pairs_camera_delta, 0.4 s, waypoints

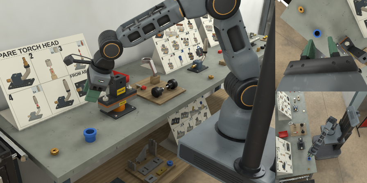R -155 7 949, -39 77 50, -22 -60 76, 39. Base. Camera 616, 1 -89 -45

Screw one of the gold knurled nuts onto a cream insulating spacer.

position x=-49 y=+35 z=-54 rotation rx=+12.1 ry=-24.4 rz=-21.8 | base forward=+0 left=+0 turn_left=+0.0
